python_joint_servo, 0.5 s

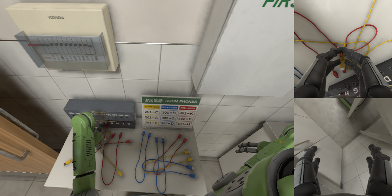R joints 66 -14 59 69 116 153 10, 242 -561 981, 0 0 -100, 77 64 0, 126, tips 18 -74 147, 18 74 147, -18 74 147, -18 -74 147. L joints 7 -14 37 86 125 142 -16, 433 240 906, -1 0 -100, 70 72 -1, 0, tips 19 4 147, 18 -5 148, -18 -12 146, -18 12 146. Torso joints 808. Base. Camera 110 -10 1653, 66 -7 -75, -11 -99 0
right.servo_j([1.155, -0.240, 1.030, 1.210, 2.030, 2.662, 0.176])
right.gripper.move(0.126)
right.move_thumb(0.018, -0.074, 0.147)
right.move_index(0.018, 0.074, 0.147)
right.move_middle(-0.018, 0.074, 0.147)
right.move_ring(-0.018, -0.074, 0.147)
left.servo_j([0.127, -0.252, 0.650, 1.509, 2.184, 2.471, -0.285])
left.gripper.move(0.000)
left.move_thumb(0.019, 0.004, 0.147)
left.move_index(0.018, -0.005, 0.148)
left.move_middle(-0.018, -0.012, 0.146)
left.move_ring(-0.018, 0.012, 0.146)
torso.move(0.808)
base.move(0.000, 0.000, 0.000)

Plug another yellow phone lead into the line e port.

left.servo_j([0.154, 0.026, 0.472, 1.390, 2.225, 2.413, 0.308])
left.move_thumb(0.019, -0.027, 0.125)
left.move_index(0.018, 0.039, 0.111)
left.move_middle(-0.018, 0.031, 0.116)
left.move_ring(-0.018, -0.031, 0.116)
